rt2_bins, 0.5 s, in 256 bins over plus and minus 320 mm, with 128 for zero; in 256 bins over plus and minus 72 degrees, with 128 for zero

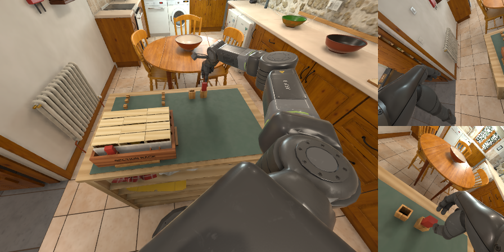R 592 -592 154, 0 0 -100, 86 -51 0, 29, tips 15 24 125, 24 69 126, 6 69 126, -10 40 66, -21 39 60. L 459 428 531, 0 0 -100, -100 0 0, 96, tips 15 12 123, 21 -106 124, 4 -106 125, -13 -107 122, -28 -104 102. Base. Head -38 50. Camera 54 -48 604, 50 -39 -77, -61 -79 0

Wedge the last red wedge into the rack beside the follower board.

0 128 128 114 128 128 129 177 128 128 128 128 128 128 128 128 128 128 128 128 128 128 128 128 128 128 128 128 128 0 128 128 128 128 128 128 128 128 128 128 128 128 128 128 128 128 128 128 128 128
